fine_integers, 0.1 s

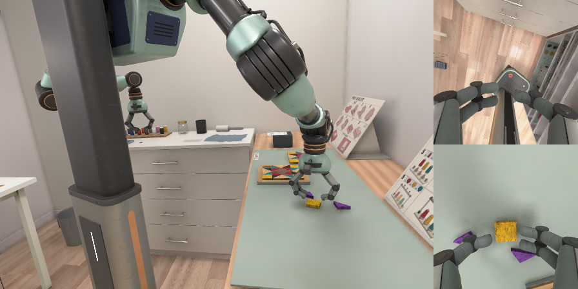R 273 -461 31, 0 0 -100, -3 100 0, 40, tips 0 -29 130, 12 28 131, -12 28 131. L 287 315 211, 1 0 -100, 58 -81 1, 22, tips 0 20 130, 12 -19 131, -12 -19 130. Base. Camera -446 -623 390, 80 56 -24, 56 -83 -8
27348,-46103,3085,-542,31410,76,3959,0,-2891,12975,1151,2780,13111,-1151,2776,13119,28717,31477,21115,29881,9541,74,2164,0,2000,12951,1152,-1868,13061,-1152,-1879,13048,0,0,0

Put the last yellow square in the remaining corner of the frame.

27349,-46048,2910,-548,31418,70,3965,0,-2884,12977,1151,2735,13099,-1152,2732,13107,28715,31490,21114,29873,9539,75,2190,0,2000,12950,1152,-1848,13057,-1151,-1849,13044,-13,-17,1
